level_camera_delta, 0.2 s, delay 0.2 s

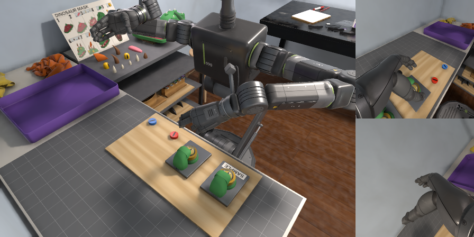R -220 298 760, -4 10 -99, -100 1 4, 96, tips 15 -12 123, 21 106 124, 4 106 125, -13 107 122, -28 104 102. L 48 531 587, -19 82 55, 95 1 32, 75, tips 15 -1 124, 24 -92 126, 7 -91 126, -10 -40 66, -21 -39 60. Base. Camera 733, -1 67 75, 100 2 0

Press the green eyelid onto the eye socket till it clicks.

done
